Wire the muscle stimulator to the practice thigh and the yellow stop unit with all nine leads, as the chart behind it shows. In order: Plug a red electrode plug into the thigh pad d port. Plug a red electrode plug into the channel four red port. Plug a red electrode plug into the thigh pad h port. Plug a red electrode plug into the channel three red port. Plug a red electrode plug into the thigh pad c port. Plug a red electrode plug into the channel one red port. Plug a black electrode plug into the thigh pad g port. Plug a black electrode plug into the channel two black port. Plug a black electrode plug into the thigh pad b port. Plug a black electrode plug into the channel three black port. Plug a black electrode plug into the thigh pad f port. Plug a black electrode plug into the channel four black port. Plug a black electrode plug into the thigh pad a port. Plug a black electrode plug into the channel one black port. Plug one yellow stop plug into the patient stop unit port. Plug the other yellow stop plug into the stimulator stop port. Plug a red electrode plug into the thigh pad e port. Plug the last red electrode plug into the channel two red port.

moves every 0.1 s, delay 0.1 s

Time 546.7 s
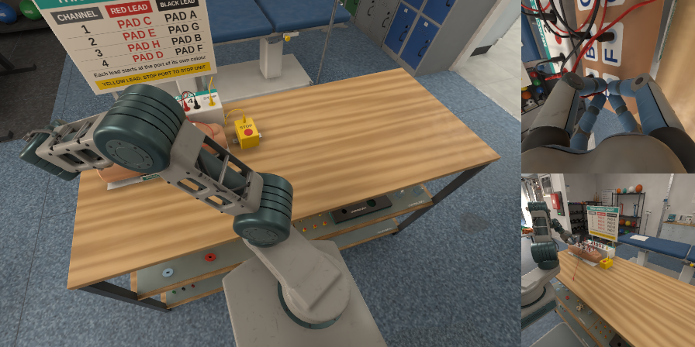C556 R390645369482580557450543425012t500483657i512500654m500514655r482500657e460563310 E482556

R499501500
R500502500
hold
hold
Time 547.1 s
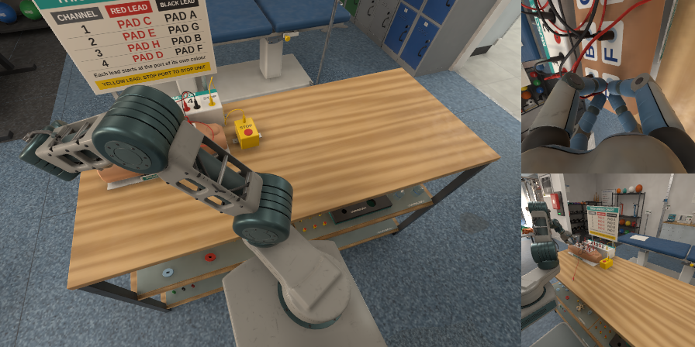C556 R389645369482580557450543425012t500483657i512500654m500514655r482500657e459563311 E482556

hold
R502501501
R503502501
Rt500504498i498500500m500498499r507500497
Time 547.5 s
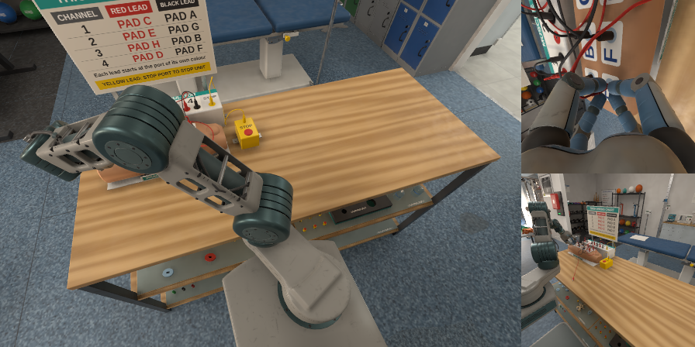C556 R390646369482580557450543425012t500483657i512500654m500514655r482500657e460563311 E482556

Rt500505498i497500499m500496499r508500497
R498502500t500506497i495500498m500495498r510500496
R496502499t500507496i495500497m500494497r511500495
Rt500508496i493500497m500493497r513500494
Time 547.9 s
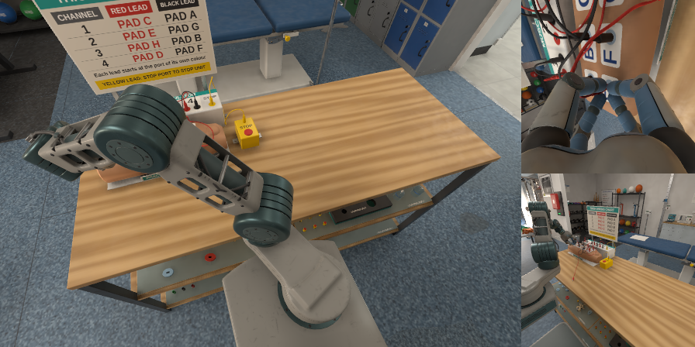C556 R390646369482580557450543425010t500484657i511500654m500512654r483500657e460563311 E482556

Rt500509496i492500496m500492496r514500493
Ri493500496
hold
hold
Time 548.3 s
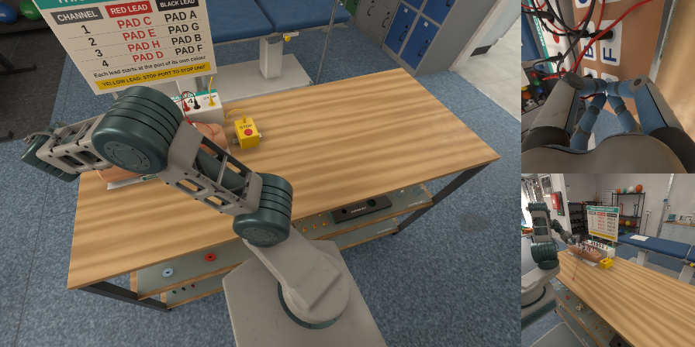C556 R389646369482580557450543425008t500485656i509500654m500511654r483500656e459563310 E482556

R502502501
R504502502
hold
hold
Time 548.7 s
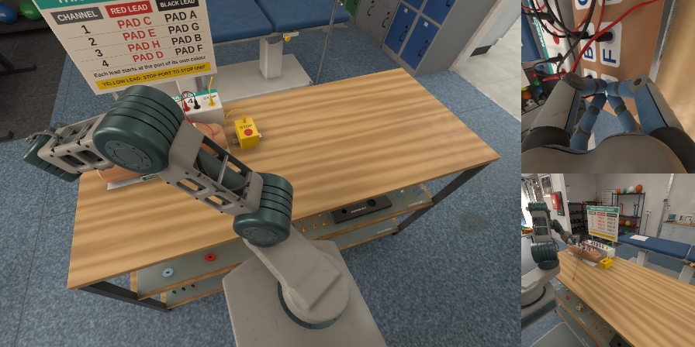C556 R390646369482580557450543425007t500485656i509500654m500511654r483500657e460563311 E482556

R498501499
R496501499
hold
hold
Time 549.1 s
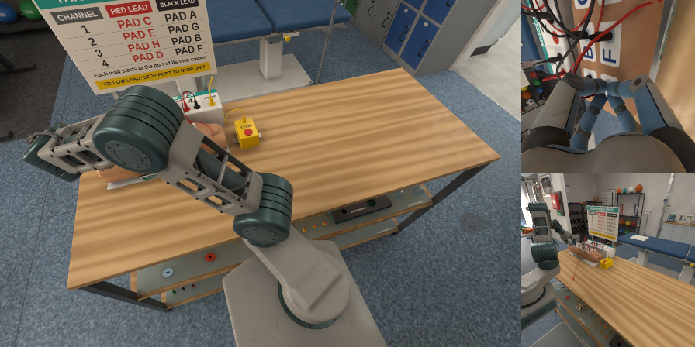C556 R389646369482580557450543425007t500485656i509500654m500511654r483500657e459563311 E482556

R501501500
R502501501
hold
hold
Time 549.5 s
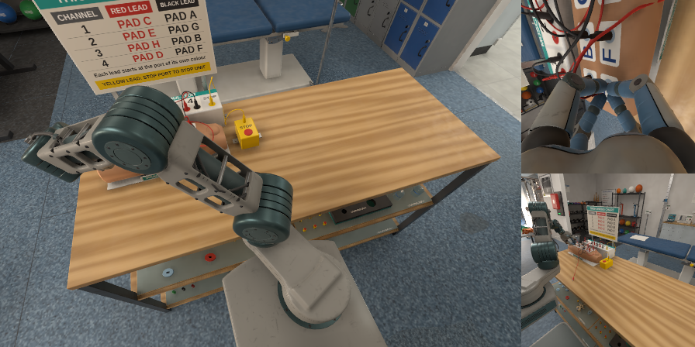C556 R390646369482580557450543425007t500485656i509500654m500511654r483500657e459563311 E482556

hold
Rt500506497i495500497m500495497r512500494
Rt500500499i503500500m500502500r504500497
Rt500493501i512500503m500511503r496500500
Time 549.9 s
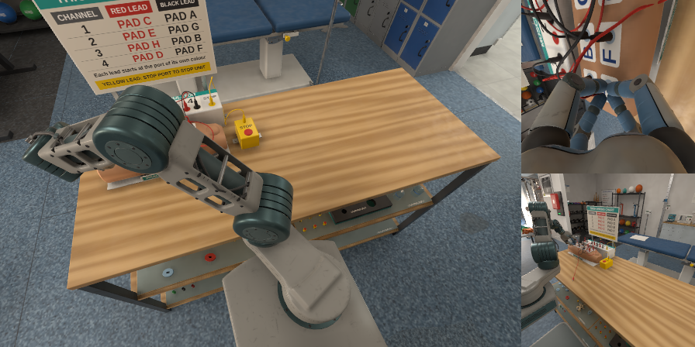C556 R390646369482580557450543425007t500485656i509500654m500511654r483500657e459563311 E482556

Rt500491501i514500504m500513503r493500501
Rt500491501r492500501
Rt500495501r495500501
Rt500499500
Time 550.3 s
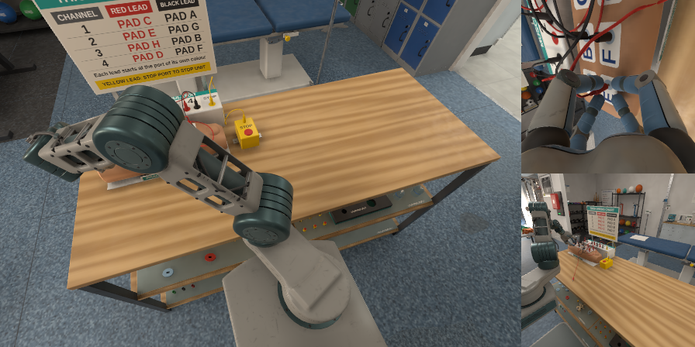C556 R390647369482580557450543425027t500476657i522500657m500523657r477500657e459563311 E482556

hold
R500499500t500501500i501500500
hold
R499498501499500499500
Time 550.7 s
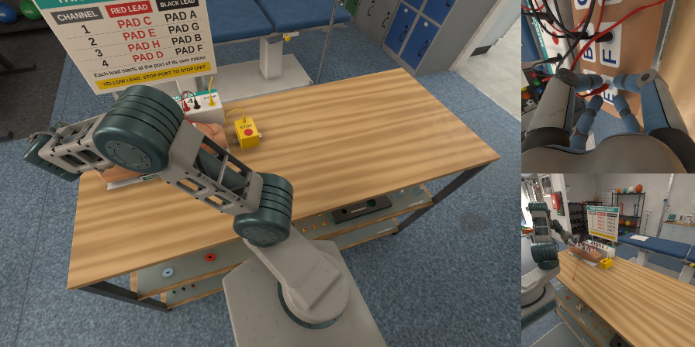C556 R390646369482580557450543425030t500475657i524500658m500524657r475500657e459563311 E482556

R499498503497500499500
R498498505495500499500
R499498507494500499500
R499498505496500499500
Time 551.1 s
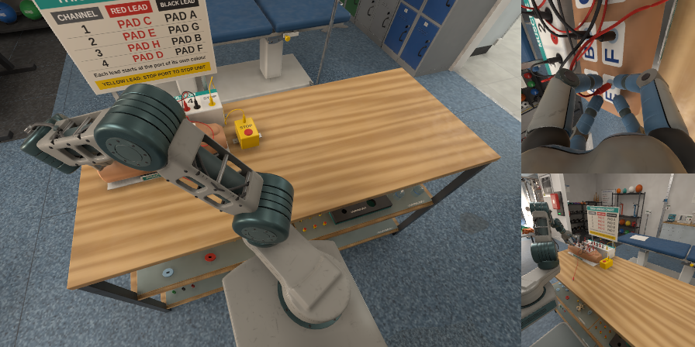C556 R389646370484583553450540423030t500476657i524500658m500524657r475500657e459564312 E482556

R500499503498500499500
hold
R500500500
hold
